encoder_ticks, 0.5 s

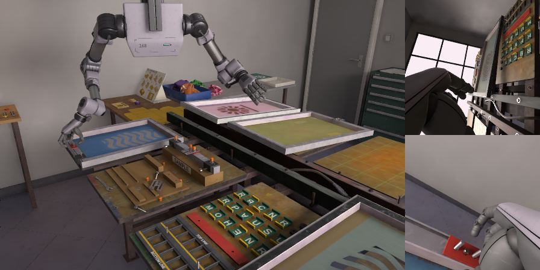R joints -51 21 111 -26 -63 110, 129 -456 30, 4 2 -100, 18 -98 -2, 32, tips 15 15 110, 24 78 111, 5 44 75, -11 40 66, -27 38 59. L joints -24 35 132 -11 -51 4, 427 413 282, 42 53 -74, -90 36 -26, 96, tips 15 12 123, 26 -105 124, 5 -106 125, -16 -106 122, -40 -102 103. Torso joints 707. Base. Camera 1728 -179 668, -90 23 -36, 25 97 0
1470,2290,3314,1754,1333,3298,32,15,15,110,24,78,111,5,44,75,-11,40,66,-27,38,59,1776,2446,3552,1928,1463,2091,96,15,12,123,26,-105,124,5,-106,125,-16,-106,122,-40,-102,103,707,0,0,2048

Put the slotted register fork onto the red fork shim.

1428,2356,3463,1824,1164,3360,31,16,15,110,24,78,111,5,43,75,-12,40,65,-27,37,59,1777,2445,3552,1928,1462,2090,96,15,12,123,26,-105,124,5,-106,125,-16,-106,122,-40,-102,103,707,0,0,2048
